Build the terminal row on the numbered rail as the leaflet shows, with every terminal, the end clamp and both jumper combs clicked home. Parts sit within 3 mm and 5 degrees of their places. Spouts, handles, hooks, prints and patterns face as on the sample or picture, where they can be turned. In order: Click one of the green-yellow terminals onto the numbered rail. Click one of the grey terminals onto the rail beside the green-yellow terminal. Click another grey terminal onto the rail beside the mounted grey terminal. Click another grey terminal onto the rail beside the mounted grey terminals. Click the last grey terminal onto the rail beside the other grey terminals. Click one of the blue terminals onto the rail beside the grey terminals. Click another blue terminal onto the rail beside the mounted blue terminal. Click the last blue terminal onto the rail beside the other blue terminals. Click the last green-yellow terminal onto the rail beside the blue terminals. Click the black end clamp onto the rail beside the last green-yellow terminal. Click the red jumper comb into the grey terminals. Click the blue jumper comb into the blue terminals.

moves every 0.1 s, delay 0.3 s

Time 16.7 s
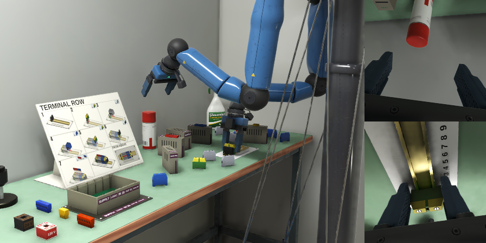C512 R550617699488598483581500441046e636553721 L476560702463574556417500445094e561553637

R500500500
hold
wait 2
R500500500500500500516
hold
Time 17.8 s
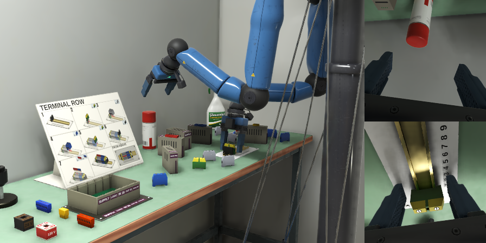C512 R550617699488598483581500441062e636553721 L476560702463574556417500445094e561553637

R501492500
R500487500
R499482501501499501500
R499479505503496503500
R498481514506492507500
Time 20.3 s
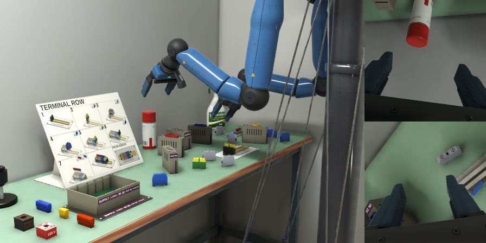C512 R543597771455581538587530539062e642553716 L476560702463574556417500445094e561553637

R499507524514491494500
R499508515512492495500
R500509508509494496500
R500509503505497498500
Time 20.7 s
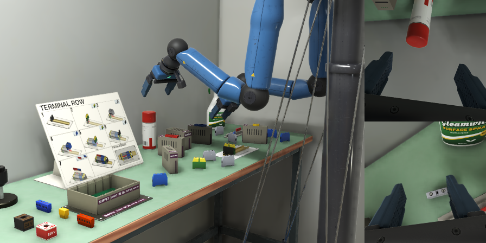C512 R542600786455575549581511557062e638553717 L476560702463574556417500445094e561553637

R500507500
hold
R500501500
hold
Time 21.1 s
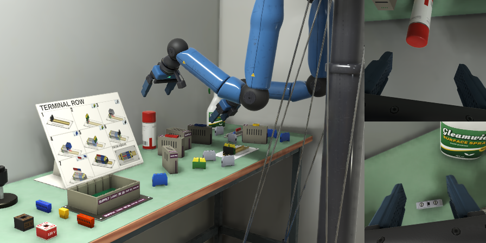C512 R542604789455571554577500564062e637553717 L476560702463574556417500445094e561553637

hold
R500505500501500500500
R500511500
R501518500
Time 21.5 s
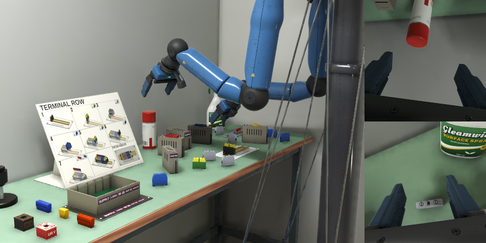C512 R542604789455571554577501564062e637553717 L476560702463574556417500445094e561553637

R500521500500501500500
R500516500
R500509500
hold
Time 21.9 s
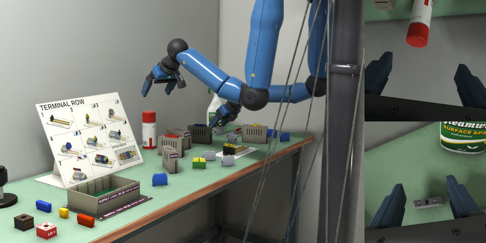C512 R542612789455571555577500563062e636553718 L476560702463574556417500445094e561553637

R500501500
R500500500500500500460
R500500500500500500460
R500500500500500500460
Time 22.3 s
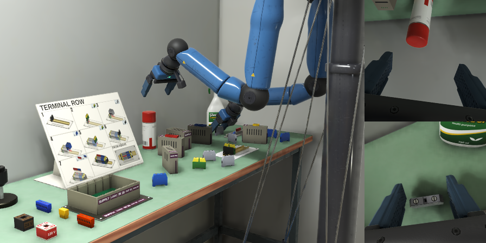C512 R542614789455571555578500563062e635553718 L476560702463574556417500445094e561553637

hold
hold
R500499500500500500460
R500499500500500500490
R500499500500500500490
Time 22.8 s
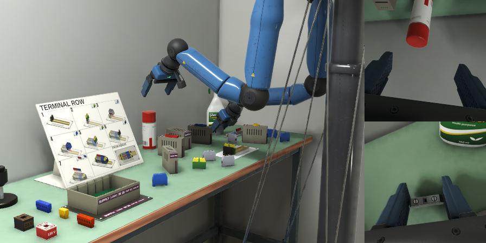C512 R542614789455571555578500563046e635553718 L476560702463574556417500445094e561553637

R500500500500500500490
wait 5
R500495500
R501490500
R506487502499504500500
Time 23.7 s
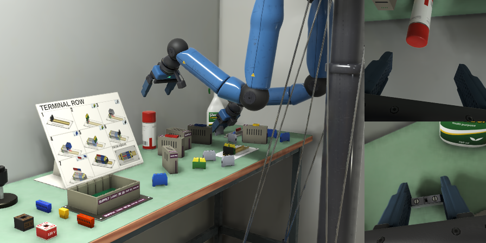C512 R542614789455571555578500563046e635553718 L476560702463574556417500445094e561553637

R512483505498508500500
R525478512497513499500
R538475518496517498500
R544474520496518499500
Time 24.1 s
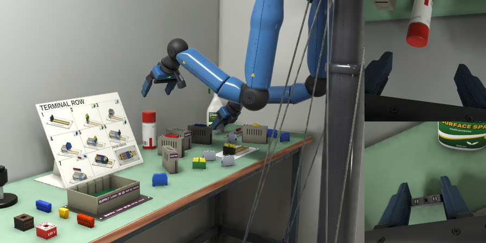C512 R543611790457571556579500561046e636553718 L476560702463574556417500445094e561553637

R544474520496517499500
R540477518496515499500
R535481516497513499500
R525487512498510499500
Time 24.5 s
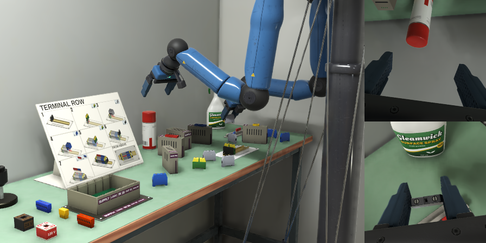C512 R557600796470575560591502542046e640553715 L476560702463574556417500445094e561553637

R516492507498507499500
R508495503
R502498501
hold
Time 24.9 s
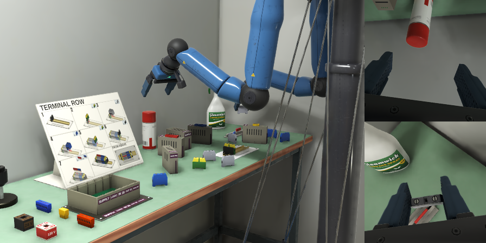C512 R572592803483578560597503524046e640553713 L476560702463574556417500445094e561553637

hold
hold
B499504500
R500500500 B498510500
B497517500
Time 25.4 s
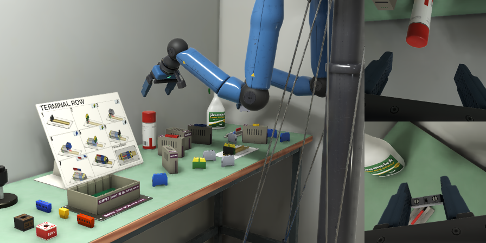C512 R574591804485579560598503521046e640553713 L476560702463574556417500445094e561553637

B496524500
B495531500
B494537500
B493542500
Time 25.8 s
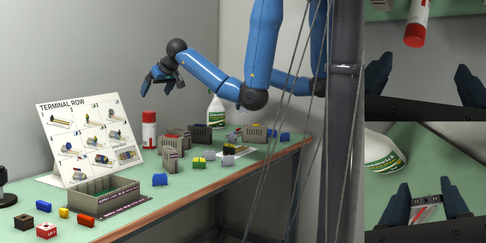C512 R573591801485579560598503521046e638553709 L475560699463575555417499445094e560553633

B492546499
B492548499
B492551500
B491553500
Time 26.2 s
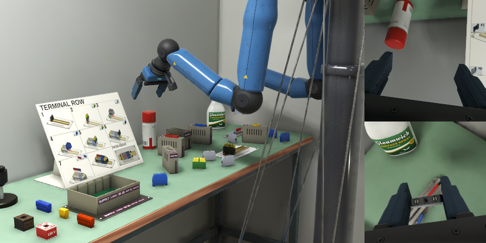C512 R565591786485579560598503521046e631553695 L467560685463575555417500445094e552553619

B491554500
B491553500
B491552499
B491550499
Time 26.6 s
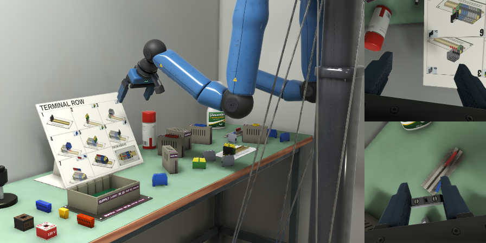C512 R555591766485579560598503521046e620553675 L457560664463574556417500445094e542553599

B492547500
B493543500
B494539500
B494534500
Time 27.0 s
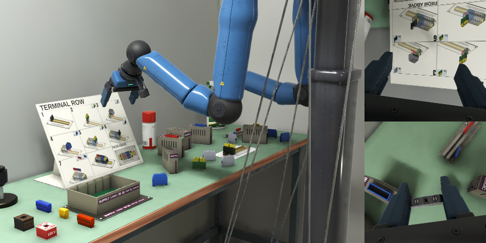C512 R545591744485579560598503520046e610553653 L446560643463574556416500445094e531553578

B495527500
B496520500
B498514500
B499507500
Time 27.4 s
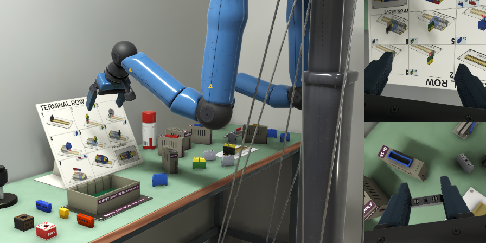C512 R536591728485579560598503520046e602553637 L438561627463574556417500445094e523553562

hold
hold
hold
hold
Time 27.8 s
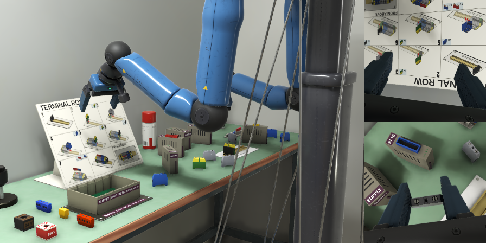C512 R533590722485578560598503520046e598553631 L435560621463574556416500445094e520553556

hold
hold
hold
hold
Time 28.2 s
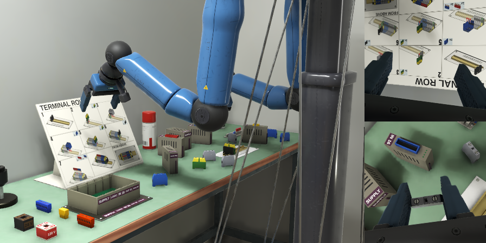C512 R534591723485579560598503520046e599553632 L435560622463574556417500445094e520553556

hold
R502501498500502500500
R504502496501505500500
R508503494502508499500
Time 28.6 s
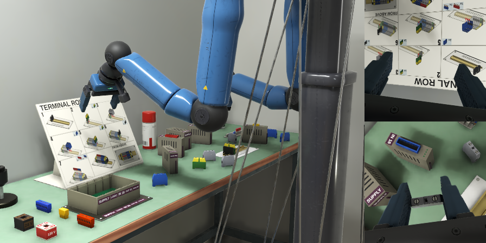C512 R533591723485579560598503520046e599553632 L435560621463574556417500445094e520553556

R511505491502511499500
R513508489501514499500
R515509487502517499500
R516509486502518499500
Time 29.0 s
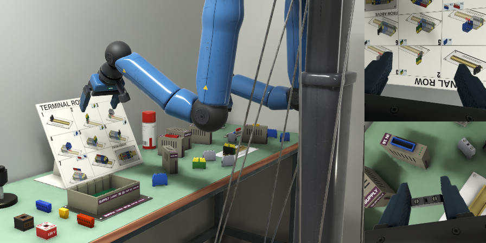C512 R535592721490578562599502513046e600553631 L435560621463574556417500445094e520553556

R517509486502517499500
R517509486502517498500
R516508486503518498500
R515508486503518499500
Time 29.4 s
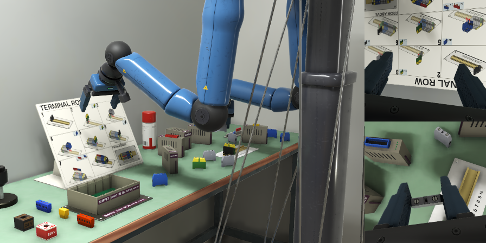C512 R542595716506576565599501489046e603552631 L435560621463574556417500445094e520553556

R515509486502517499500
R514509487502517499500
R511510489502517499500
R507513494501512499500
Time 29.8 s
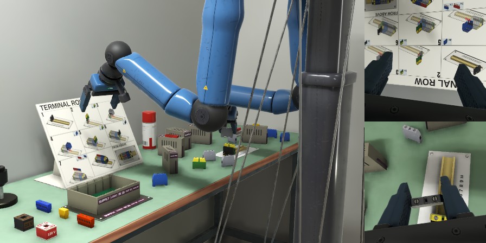C512 R549599709525573564593500463046e603552632 L435560621463574556417500445094e520553556

R503517498500506500500
R501515499500503500500
R500511499
hold
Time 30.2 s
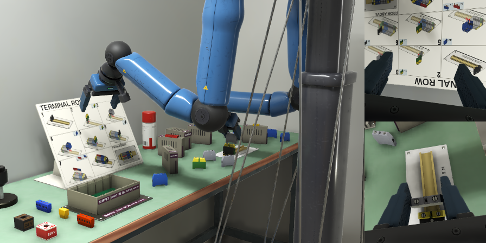C512 R554604705540571558582500443046e600553634 L435560621463574556417500445094e520553556

R500501500
hold
hold
R499501500
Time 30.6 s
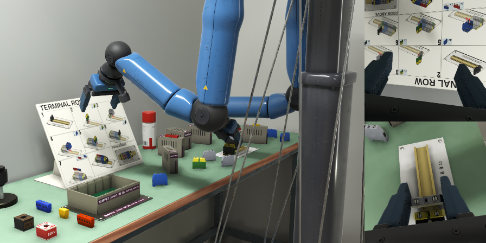C512 R554609704542570557581500441046e599553635 L435560621463574556417500445094e520553556

R499503498
R498504497
R498504497
R498504498
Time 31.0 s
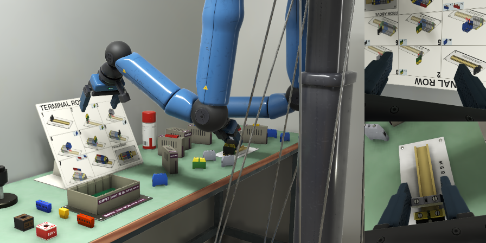C512 R554610704542570557581500441046e599553635 L435560621463574556417500445094e520553556

R499504498
R500505499
R500506500
R500506500
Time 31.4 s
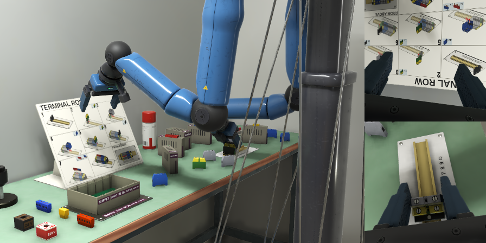C512 R553612703542570557581500441046e598553635 L435560621463574556417500445094e520553556

R500506500
R500509500
R500501501
hold
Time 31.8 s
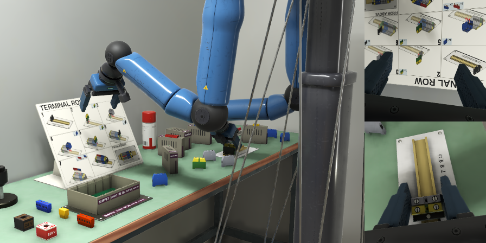C512 R553613703542570557581500441046e598553636 L435560621463574556417500445094e520553556

hold
hold
hold
hold
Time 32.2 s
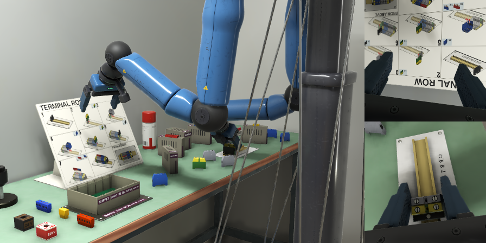C512 R553613703542570557581500441046e598553636 L435561621463574556417500445094e520553556

R500499500
hold
R500498500
hold
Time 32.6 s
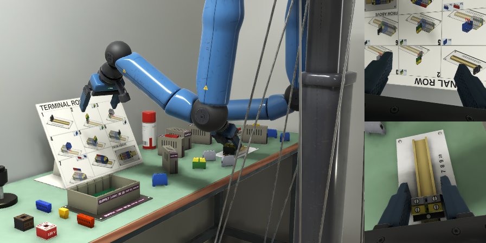C512 R553613703542570558581500441046e598553636 L435560621463574556417500445094e520553556

hold
R500499500
hold
hold
hold
R500500500
hold
hold
hold
R500500500500500500516
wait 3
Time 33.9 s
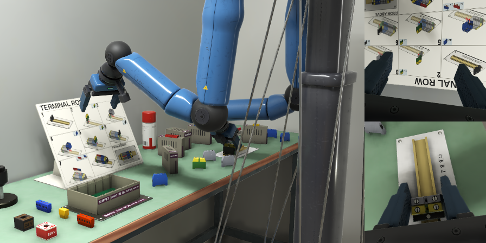C512 R553613703542570557581500441046e598553636 L435560621463574556417500445094e520553556

hold
hold
R500498500
R500494500
R501490500
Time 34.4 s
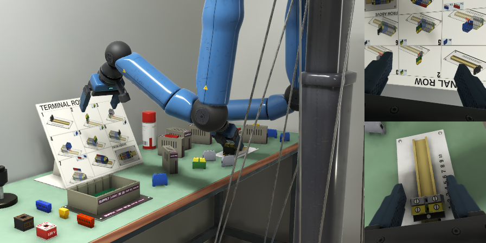C512 R553613703542570557581500441062e598553636 L435560621463574556417500445094e520553556

R501485500500499500500
R498481499500496500500
R491484494500490500500
R485489488500485500500
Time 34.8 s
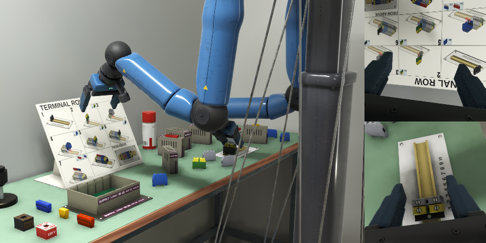C512 R553610703542570557581500441062e599553635 L435560621463574556417500445094e520553556

R481492484500484500500
R478493482500483500500
R478494482500483500500
R478496482500483500500
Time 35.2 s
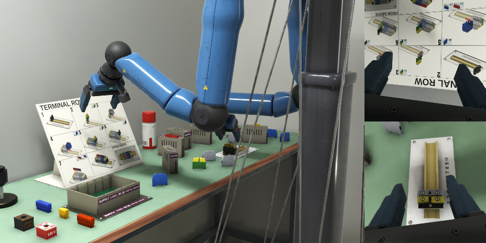C512 R548603700531570564590500456062e603553634 L435560621463574556417500445094e520553556

R478497481499483500500
R478499481499483500500
R478500481500483500500
R479501482500484500500
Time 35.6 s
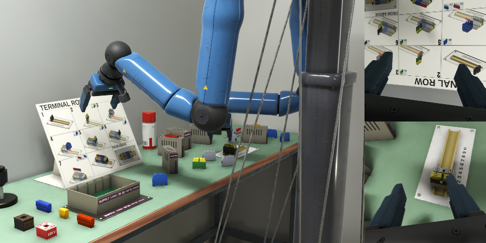C512 R538601691514570570598500480062e607552636 L435560621463574556417500445094e520553556

R483502486500486501500
R490504491500488501500
R496506496499493500500
R499507499
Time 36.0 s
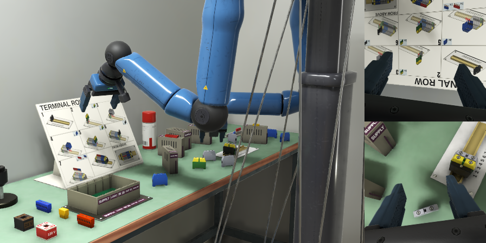C512 R529601684497570571600500505062e610552638 L435560621463574556417500445094e520553556

R499504501500500500500
R500501501
hold
hold
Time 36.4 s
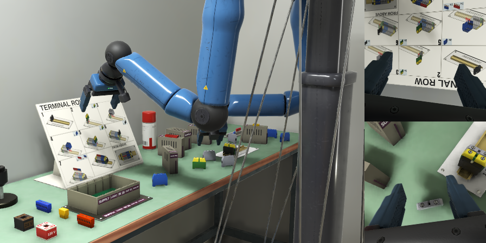C512 R527604682490571570599500514062e611551638 L435560621463574556417500445094e520553556

R500506499500498500500
R500513499500495500500
R500519500500495500500
R500522500
R500517499500499500500
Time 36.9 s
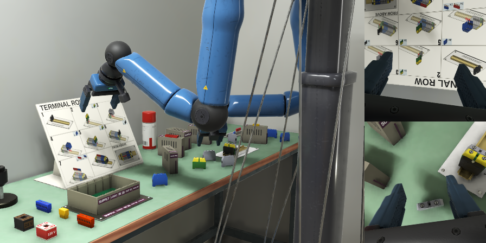C512 R527605682490571570599500515062e612551638 L435560621463574556417500445094e520553556

R500509499
R500504500
hold
hold
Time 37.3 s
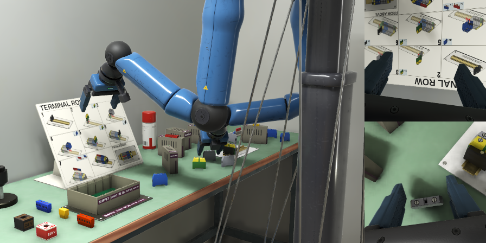C512 R527613682486571569598500519062e612551638 L435560621463574556417500445094e520553556

R500499500500500500460
R500499500500500500460
R500500500500500500460
hold
R500500500500500500460
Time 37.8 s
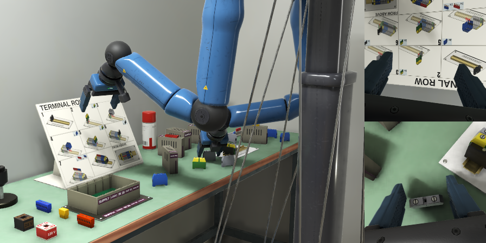C512 R527614682486571569598500520062e611551638 L435560621463574556417500445094e520553556

R500499500500500500460
R500499500500500500490
R500495500500500500490
R501491500500501500490
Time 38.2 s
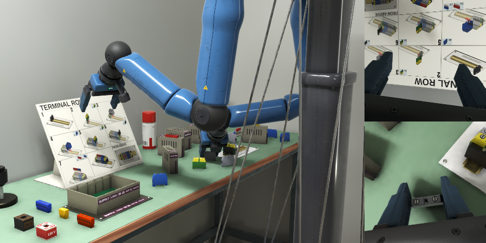C512 R527614682486571569598500520046e611551638 L435560621463574556417500445094e520553556

R504488502500505500500
R507486506500510500500
R514484514500514500500
R521483520500517500500
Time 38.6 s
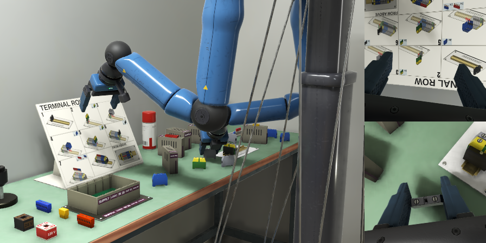C512 R527612682487571570598500518046e612551638 L435560621463574556417500445094e520553556

R525483522500518500500
R525483522500518500500
R525484522501519500500
R524487522501519500500
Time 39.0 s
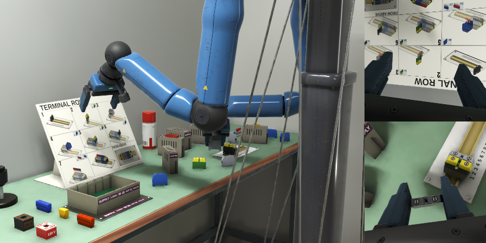C512 R536604690505571570600500493046e611551636 L435560621463574556417500445094e520553556

R525494522500519499500
R524500522500518499500
R522507520501518500500
R520513517501517500500
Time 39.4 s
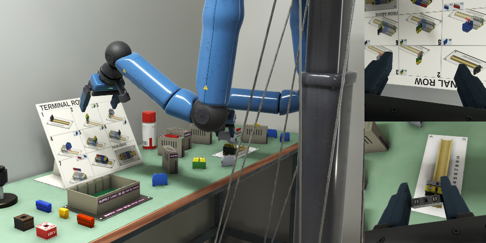C512 R545599698522571567595500468046e608552634 L435560621463574556417500445094e520553556

R512517510500512500500
R505519503500507500500
R501516500
R500511499
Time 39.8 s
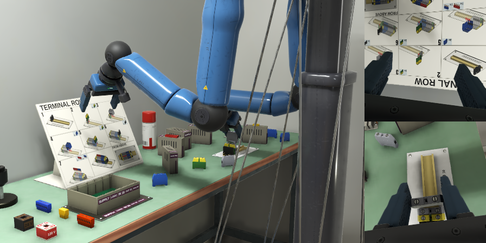C512 R555603706539571559583500444046e602553633 L435560621463574556417500445094e520553556

R500506499500500500500
hold
hold
hold
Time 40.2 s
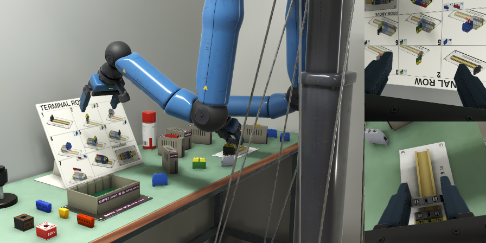C512 R555609706542571557581500441046e599553634 L435560621463574556417500445094e520553556

R499500500
R498502499
R497503497
R497504497
R498505498
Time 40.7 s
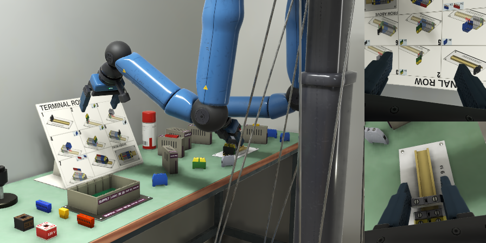C512 R555610706542571557581500441046e599553634 L435560621463574556417500445094e520553556

R499505499
R500505500
R500505500
R500507500
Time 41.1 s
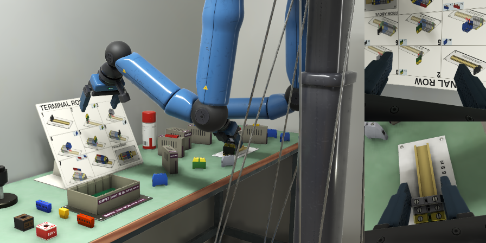C512 R554612705542571557581500441046e598553635 L435560621463574556417500445094e520553556

R500508500
R499509500
R499500501
hold
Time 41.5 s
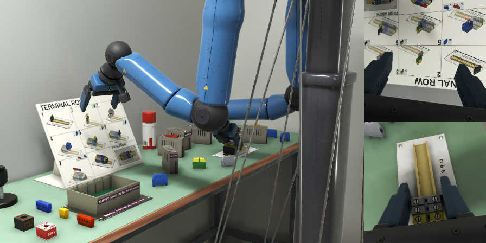C512 R554613705542570557581500441046e598553635 L435560621463574556416500445094e520553556

hold
R499500500
hold
hold
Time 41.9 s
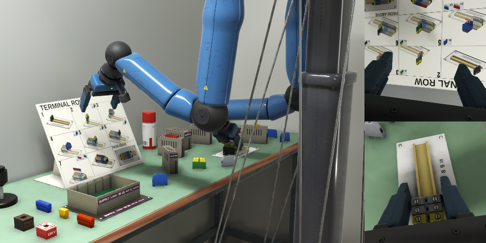C512 R554613705542570557581500441046e598553635 L435561621463574556417500445094e520553556

R498499500
R498498500
hold
hold
R500500500500500500500
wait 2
